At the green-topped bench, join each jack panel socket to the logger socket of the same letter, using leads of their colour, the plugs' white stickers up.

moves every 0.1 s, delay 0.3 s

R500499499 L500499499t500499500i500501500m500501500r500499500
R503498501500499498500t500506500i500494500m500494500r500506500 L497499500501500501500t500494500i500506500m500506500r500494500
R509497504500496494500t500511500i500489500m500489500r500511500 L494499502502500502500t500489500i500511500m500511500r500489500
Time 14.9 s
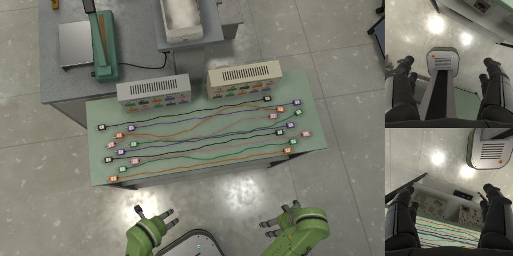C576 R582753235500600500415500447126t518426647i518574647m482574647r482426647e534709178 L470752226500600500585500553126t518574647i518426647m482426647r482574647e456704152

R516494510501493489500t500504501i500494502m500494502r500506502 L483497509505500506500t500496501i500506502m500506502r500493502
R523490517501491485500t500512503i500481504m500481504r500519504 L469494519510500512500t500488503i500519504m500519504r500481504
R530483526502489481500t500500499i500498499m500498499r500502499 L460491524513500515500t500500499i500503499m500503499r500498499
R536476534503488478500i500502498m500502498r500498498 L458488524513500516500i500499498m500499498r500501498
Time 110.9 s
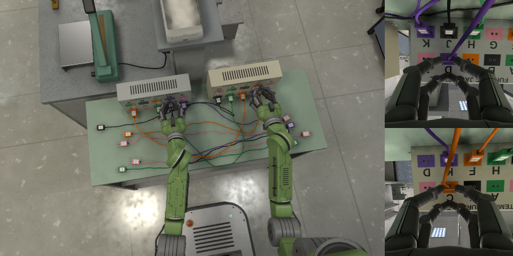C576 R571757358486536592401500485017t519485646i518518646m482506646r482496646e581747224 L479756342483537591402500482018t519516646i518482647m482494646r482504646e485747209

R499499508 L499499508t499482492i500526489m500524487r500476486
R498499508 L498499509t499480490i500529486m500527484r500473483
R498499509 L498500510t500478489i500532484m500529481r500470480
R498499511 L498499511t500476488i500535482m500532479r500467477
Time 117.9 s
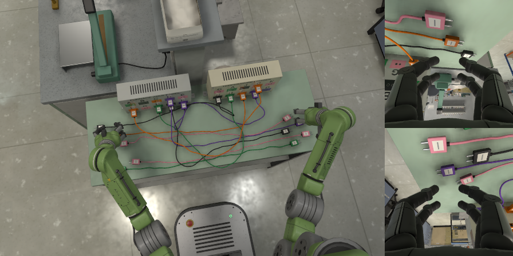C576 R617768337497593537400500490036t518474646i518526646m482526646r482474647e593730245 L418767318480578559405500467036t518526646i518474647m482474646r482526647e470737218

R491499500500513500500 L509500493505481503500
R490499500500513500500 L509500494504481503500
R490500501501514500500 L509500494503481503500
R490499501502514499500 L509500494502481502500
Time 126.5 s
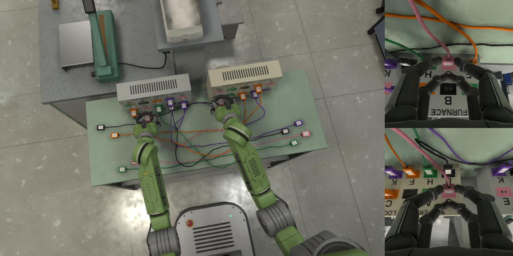C576 R531756347488568572401500484017t518484646i518517646m482507646r482497646e570735235 L453771333487568572401500483018t518515646i518481646m482495645r482505646e479741214

hold
L501499499
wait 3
R500502503500497500500 L499502502501501500500
R501503506500495500500 L497504504502501500500
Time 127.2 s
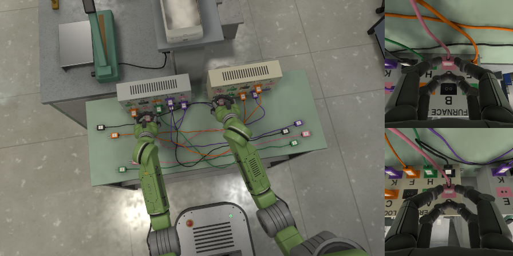C576 R531756347488568572401500484017t518484646i518517646m482507646r482497646e570735235 L453771334487568572401500483018t518515646i518481646m482495645r482505646e479741214

R501502507 L497503506
R500500506 L498501506
R499500505 L499500505
R499499504501500501500 L500499504501500500500
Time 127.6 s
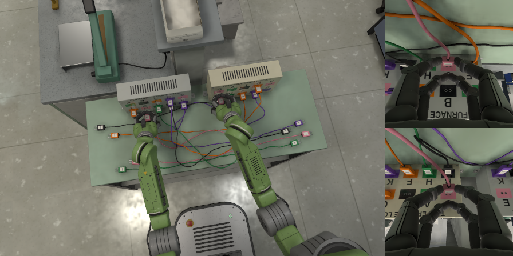C576 R531756348486569571402500480017t518484646i518517646m482507646r482497646e571735236 L453772335488567573401500484018t518515646i518481646m482495645r482505646e479742215

R500499502508500502500 L500498503505500501500
R501499500515500503500 L500499501510500502500
R501500498518500504500t500519491i500473487m500473484r500528482 L501499499515500502500t500488495i500517494m500516492r500484492
R501499497519500504500t500520491i500471486m500472483r500530481 L501500497518500502500
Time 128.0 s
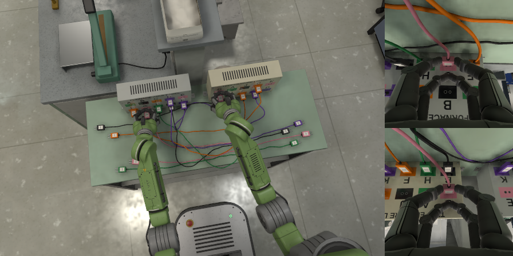C576 R530757351485567573402500479017t518484646i518517646m482507646r482497646e570735238 L452772338488566574401500484018t518515646i518481646m482495645r482505646e479742217

R501500496520500504500 L501500496519500503500t500490496i500515495m500514493r500486493
R501500497519500504500 L501501497518500503500t500487495i500519493m500517491r500482491
R500500499512499503500 L500500499512499502500t500489495i500517494m500515492r500484492
R500499501 L499498501t500490496i500515495m500514493r500486493
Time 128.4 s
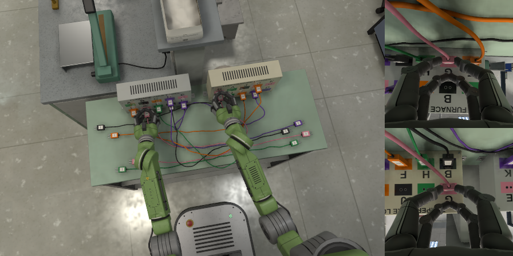C576 R530756351482545587402500479017t519484646i518517646m482507646r482497646e574742229 L452772338486547587401500484018t518515646i518481646m482495645r482505646e480746210

R500498504t500521489i500470484m500470481r500531479 L500498504t500488495i500517494m500516492r500484492
R499498507t500524488i500467482m500467478r500533476 L499500506t500490496i500515495m500514493r500486493
R499500507 L499499508
R499499507 L499498509t500487495i500519493m500517491r500482491
